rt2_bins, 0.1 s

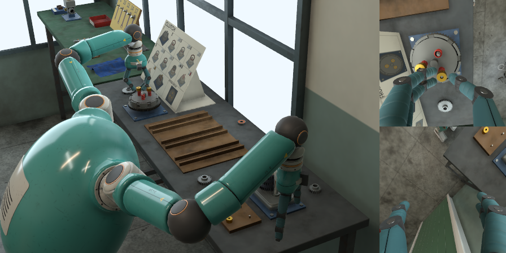R 430 -475 225, 1 1 -100, 65 76 1, 126, tips 0 -75 146, 12 74 147, -12 74 147. L 338 647 107, 0 0 -100, -100 9 0, 22, tips 0 20 146, 12 -19 146, -12 -19 146. Base. Camera -112 -1413 1070, 27 83 -49, 94 -33 -4

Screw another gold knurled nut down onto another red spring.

0 128 128 128 128 128 128 0 128 128 128 128 128 128 128 128 128 127 128 128 128 128 127 222 128 124 128 128 131 128 128 131 128 128 128 128
